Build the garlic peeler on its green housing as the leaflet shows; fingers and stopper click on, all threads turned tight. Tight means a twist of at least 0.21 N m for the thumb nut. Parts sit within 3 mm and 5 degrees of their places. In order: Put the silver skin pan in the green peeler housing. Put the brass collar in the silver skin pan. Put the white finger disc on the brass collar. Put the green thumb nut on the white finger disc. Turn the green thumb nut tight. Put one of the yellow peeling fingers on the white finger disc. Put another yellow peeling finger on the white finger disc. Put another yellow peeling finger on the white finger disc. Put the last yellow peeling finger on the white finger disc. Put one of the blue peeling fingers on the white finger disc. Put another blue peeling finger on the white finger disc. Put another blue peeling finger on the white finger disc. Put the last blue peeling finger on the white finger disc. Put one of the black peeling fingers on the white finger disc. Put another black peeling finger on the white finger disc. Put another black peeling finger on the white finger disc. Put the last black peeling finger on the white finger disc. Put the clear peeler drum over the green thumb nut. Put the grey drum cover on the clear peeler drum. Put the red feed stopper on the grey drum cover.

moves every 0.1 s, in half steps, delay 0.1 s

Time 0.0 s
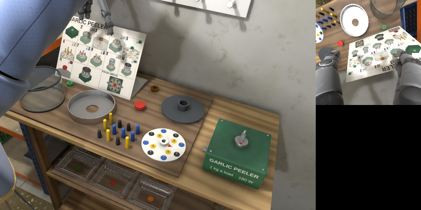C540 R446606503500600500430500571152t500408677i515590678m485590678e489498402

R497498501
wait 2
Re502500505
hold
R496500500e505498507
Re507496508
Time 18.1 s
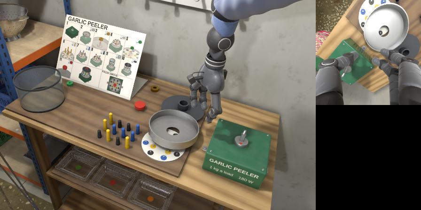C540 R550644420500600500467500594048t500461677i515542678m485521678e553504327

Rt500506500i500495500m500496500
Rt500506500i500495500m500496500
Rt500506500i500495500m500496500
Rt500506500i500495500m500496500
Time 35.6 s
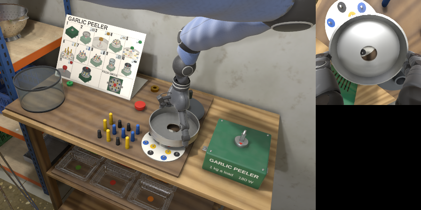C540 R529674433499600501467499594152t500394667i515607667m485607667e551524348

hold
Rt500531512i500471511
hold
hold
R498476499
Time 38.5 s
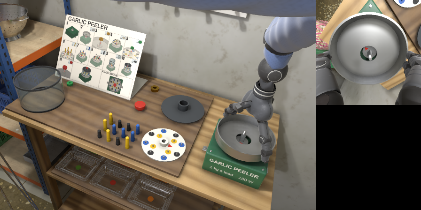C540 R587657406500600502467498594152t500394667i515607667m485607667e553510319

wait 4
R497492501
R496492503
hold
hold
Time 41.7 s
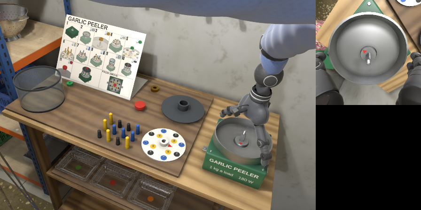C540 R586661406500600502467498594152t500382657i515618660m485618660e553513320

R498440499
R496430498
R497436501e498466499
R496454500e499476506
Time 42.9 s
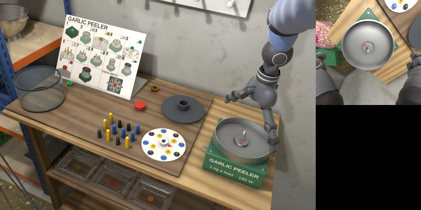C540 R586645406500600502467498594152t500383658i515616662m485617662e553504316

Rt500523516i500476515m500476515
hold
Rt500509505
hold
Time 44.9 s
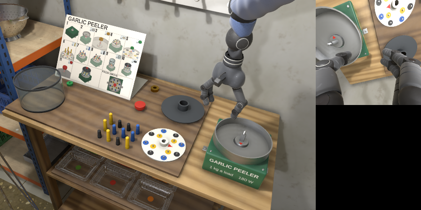C540 R566647432501600503426499567081t500442677i515546677m485545675e553503336

R462510546501480498500t500509499i500489485m500495492
R461512543500480500500t500511492i500496493m500497493
R462512546502480501500t500512487i500498496m500498497
R462514546503480499500t500512484
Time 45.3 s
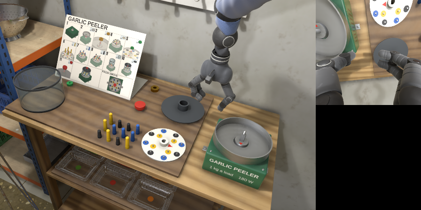C540 R558650442501600504416499555057t500455673i515534662m485535662e551504347

R462514546501478498500t500512494i500495497m500496498e492508550
R462512546501478498500t500498501i500499499m500500499e489510551
R462512546503480499500t500499498e487510550
R461516543503480499500t500502497i500499499m500498499e488518544
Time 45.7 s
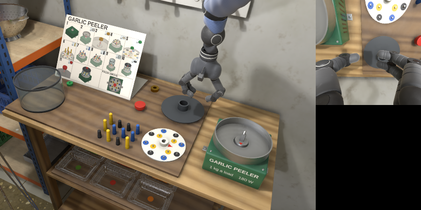C540 R551654452501600505409499541046t500464664i515532660m485533660e549505357

R464508547503478499500t500511496i500492497m500491497e487512545
R461514543501478498500t500501498i500501501m500500501e485516549
R462512546501480498500i500503501m500503501e484512551
R462512546503480499500
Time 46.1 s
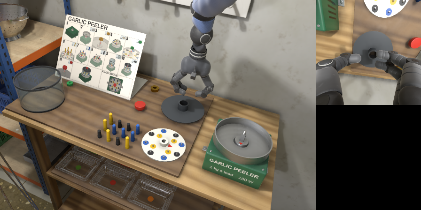C540 R543657462501600506403499525038t500469659i515529659m485529659e546507367

R460514545502480501500
R461512543500480500500
R460512545501478498500
R462512546503478499500
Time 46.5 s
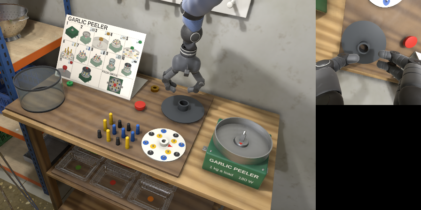C540 R535661472500600506401499510045t500465659i515533660m485533660e543510377

R462512546503480499500e478514550
R462514546503480499500e476514553
R463514544503478499500e477520547
R461514543503478499500e482538534
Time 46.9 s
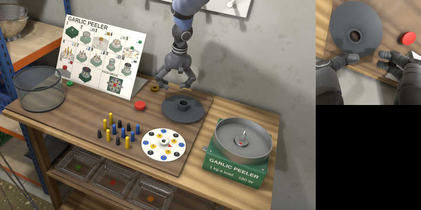C540 R528665482499600508400499494046t500465659i515533660m485533660e538511388

R462512546503480499500e480540533
R463512544500480500500e474532541
R462512546500480500500e469522545
R462514546503480499500e469520549
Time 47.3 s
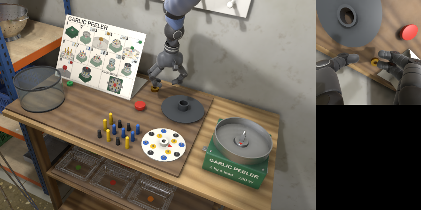C540 R520668492497600508402499478046t500465659i515533660m485533660e533517396

R462514546503480499500
R463516544503482499500
R466524539503482499500
R472526531503480499500
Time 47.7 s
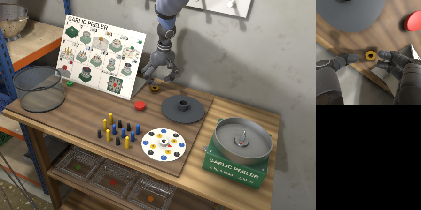C540 R513672502496600509407500464046t500465659i515533660m485533660e527520405

R481526524502480501500
R489524512502484501500
R494522503501490498500
R496510500501496498500
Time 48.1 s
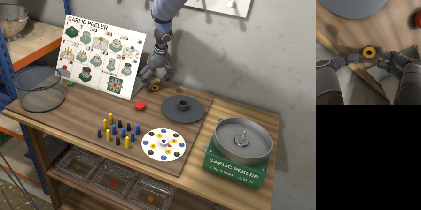C540 R510678506494599509412499452046t500465659i515533660m485533660e522525411

hold
R498496499
hold
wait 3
R498498499
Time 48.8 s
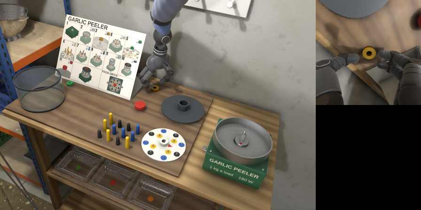C540 R510680506495599509413500451046t500465659i515533660m485533660e521526411

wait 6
R496514500e494528503
R496528500e494552499
R496532498
R498526499
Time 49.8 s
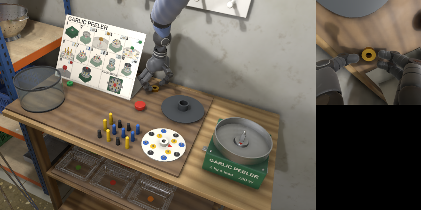C540 R509683506495599509413500451046t500465659i515533660m485533660e521531411

R497514501
hold
Rt500499500i500501501
Rt500501500i500499501m500498500
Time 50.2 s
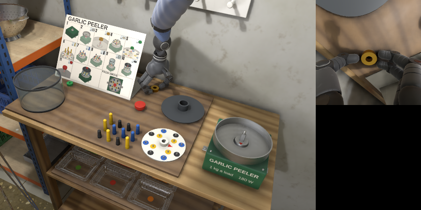C540 R509686506495599509413500451046t500465659i515533659m485533660e520534411

Rt500503499i500498500m500497499
Rt500504499i500497500m500496499
Rt500505498i500495500m500495499
hold
Rt500503499i500495500m500497500
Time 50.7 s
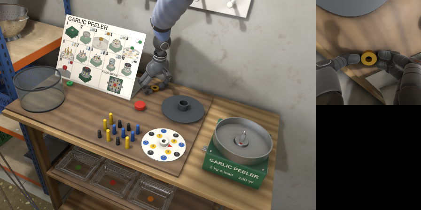C540 R509687506495599509413500451040t500469658i515532658m485530659e520534411

Rt500502500i500496500m500498500
Rt500502500i500496500m500498500
Rt500502500m500498500
R498498499t500502500i500497501m500498500
Rt500503500i500497501m500498500
Ri500496501m500497500
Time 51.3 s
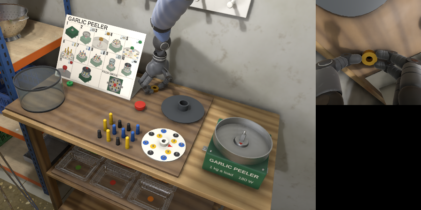C540 R509687506495599509413500451032t500472657i515527659m485526659e520534411

Rt500503499i500496500
Rt500503499
Rt500504499i500495499m500497499
R500496500
R501482498
R504466493
R519450474m500497499
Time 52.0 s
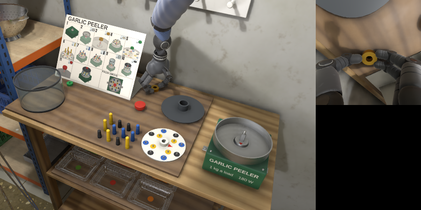C540 R510685506495599509413500451030t500473658i515526659m485525659e521533411

R535446451
R553450431
R558462420e548466435
R562466417e546466431
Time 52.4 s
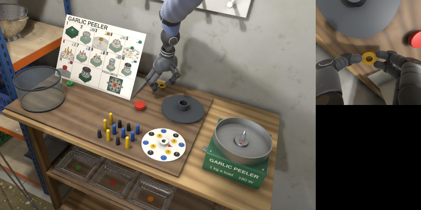C540 R519675494495599510413501451030t500473658i515526659m485524659e530525400

R561466419e543470428
R563466420e539472426
R561466419e537474431
R560466421e535488421
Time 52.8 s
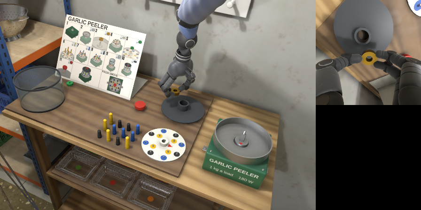C540 R533668476495599510413500451030t500473658i515526659m485524659e540516383

R560466421e534502410
R564466418
R561466419
R561464419
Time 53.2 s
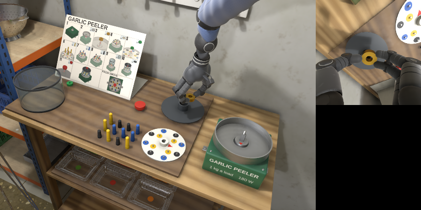C540 R547661458495599510413500451030t500473658i515526659m485524659e548513363

R558466420
R560466421
R561466419e512500418
R562466417e510502417
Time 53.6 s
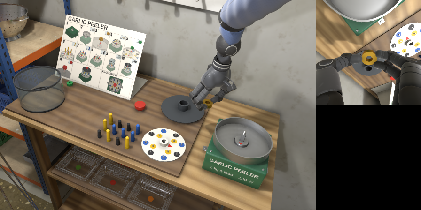C540 R560654441495599510413500451030t500473658i515526659m485524659e552508345

R562466417e504494428
R560466421e503484434
R559468423e501484439
R552482428e499494450
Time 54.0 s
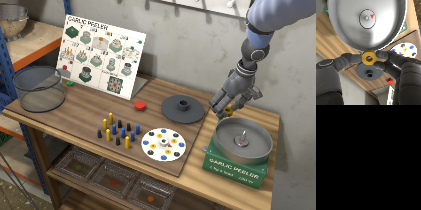C540 R574648423495599510413500451030t500473658i515526659m485524659e553505326

R544492442
R525512466
R509522487e502526501
R498514499e503524504
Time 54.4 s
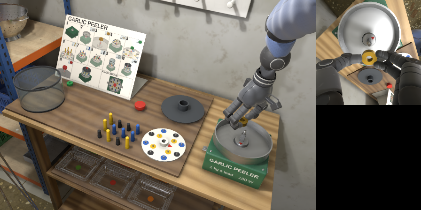C540 R582649412494599510413500451030t500473658i515526659m485524659e553504317

Re501514503
R496496500
hold
hold
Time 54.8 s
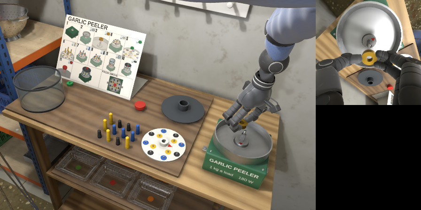C540 R582650412495599509413500451030t500473658i515526659m485524659e553507317

hold
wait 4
R497494501
hold
hold
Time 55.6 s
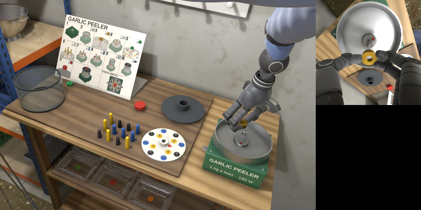C540 R582650412495599509413500451030t500473658i515526659m485524659e553507317

hold
R503496490
R509496480498500499500
R511496474
R510498476499500497500
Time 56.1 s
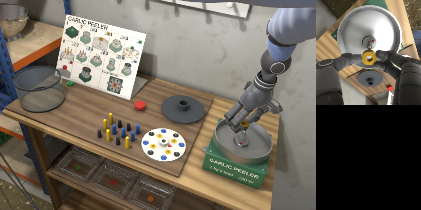C540 R584650410495599509413500451030t500473658i515526659m485524659e553507316

R506508485t500504498i500495498m500498500
R500518496
R497520501
R497518501
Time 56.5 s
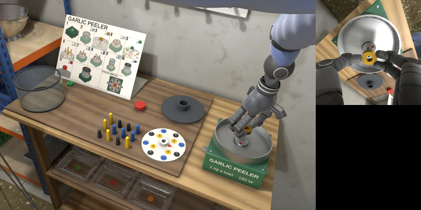C540 R585653407496600508413500451030t500473658i515526659m485525660e553508314

R497514501
R496510500
hold
hold
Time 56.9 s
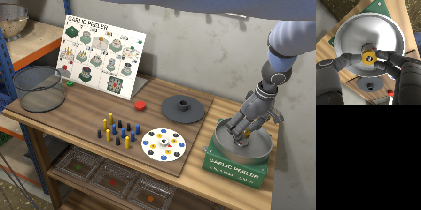C540 R586657407496600508413500451030t500473658i515526659m485525660e553510315

hold
R498510499
R498526499
R497530501
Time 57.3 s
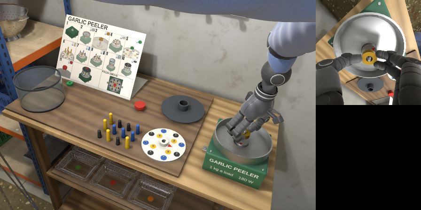C540 R586658407496600508413501451030t500473658i515526659m485525660e553511316

R497524501
R497510501
R496500500
hold
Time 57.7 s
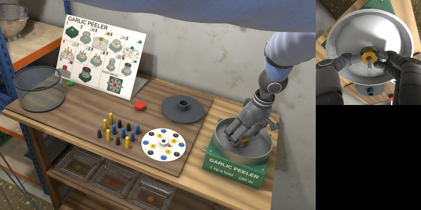C540 R586664407496600508413500451030t500473658i515526659m485525660e553515317

hold
Rt500503499i500496499
Rt500501500i500499500m500499500
Rt500499500i500501500m500501500
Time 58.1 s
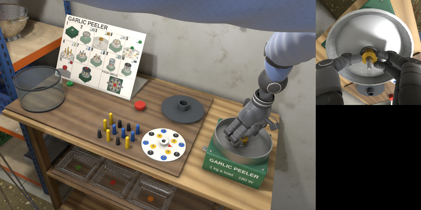C540 R586664407496600508413501451030t500473658i515526659m485525660e553515317

Rt500498500i500502500m500502500
Rt500497500i500503500m500504500
Rt500496500i500504500m500505500
Rt500495500i500505500m500506500
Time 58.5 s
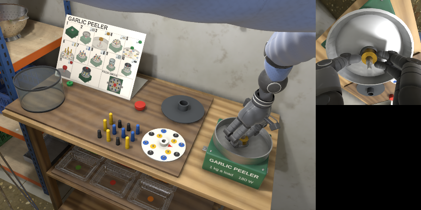C540 R586664407496600508413501451035t500470658i515529660m485527660e553515317

Ri500503500
hold
hold
R498494499
R498478499e502490505
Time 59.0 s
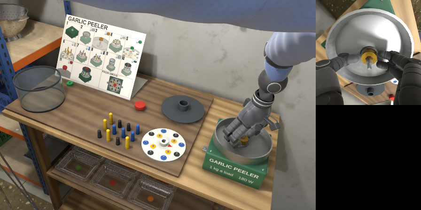C540 R586664407496600508413501451044t500466658i515532660m485532660e553515317

R496458500
R497432501
R497418501
R497426501
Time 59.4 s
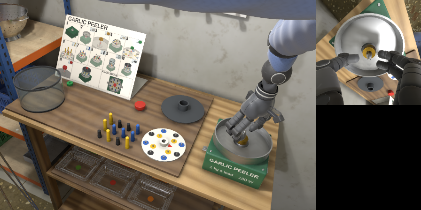C540 R586654407496600509413501451044t500466658i515532660m485532660e553510315

R497448501
R497474501
hold
R498496499
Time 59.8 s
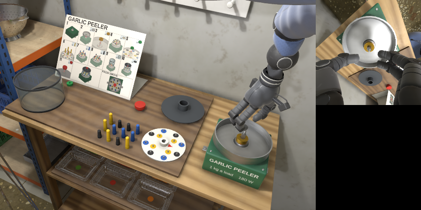C540 R586645407496600509413501451044t500466658i515532660m485532660e553505312

hold
hold
hold
Rt500498503i500503503m500502502
Rt500486513i500515513m500515512
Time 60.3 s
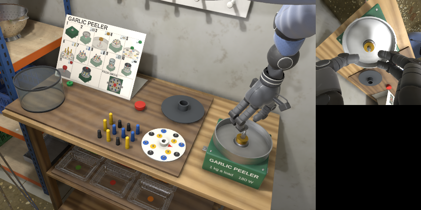C540 R586645407496600508413501451044t500466658i515532660m485532660e553504312

Rt500465520i500536519m500536519
Rt500455516i500544516m500544516
Rt500461507i500537507m500537507
Rt500474499
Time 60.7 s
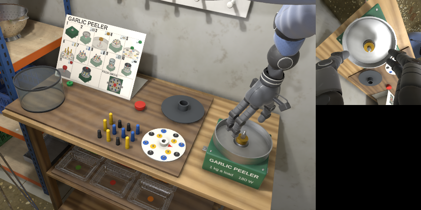C540 R586645407496600508413501451123t500427679i515573680m485572680e553504312

Rt500487497i500513498m500513498
hold
hold
R493486501498494499500t500508500i500491500m500491500
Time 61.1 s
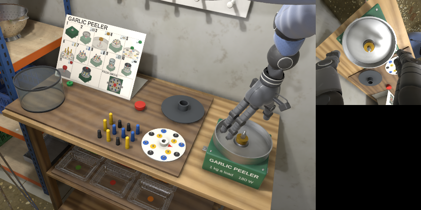C540 R586645407496600508413501451152t500408677i515590678m485589678e553504312

R486476501498488499500t500513500i500488500m500488500e500486509
R472476506498486499500t500512500i500489500m500489500e500484509
R458486507498484499500t500509499i500490499m500490499e500492509
R451498508498486499500t500506500i500490500m500489500e501500512
